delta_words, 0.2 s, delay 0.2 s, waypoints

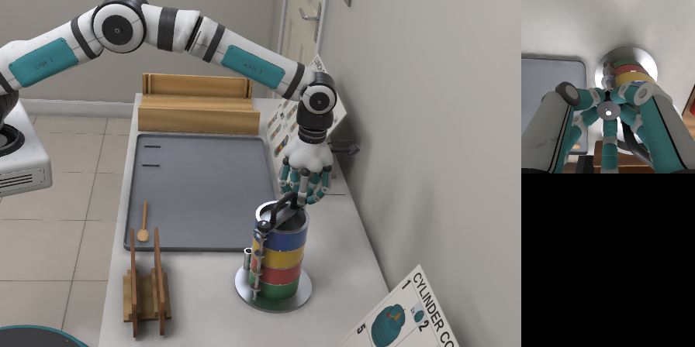R 167 777 1157, 0 100 0, -71 0 -71, 24, tips 0 -20 147, 18 -7 147, 12 16 147, -9 17 147, -18 -4 147. Base. Camera 997, 5 53 85, 100 -9 0

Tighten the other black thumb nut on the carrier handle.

R left 1 ccw 1 close 1t500500499i500500499m499499499r500500499l501499499 B500500500
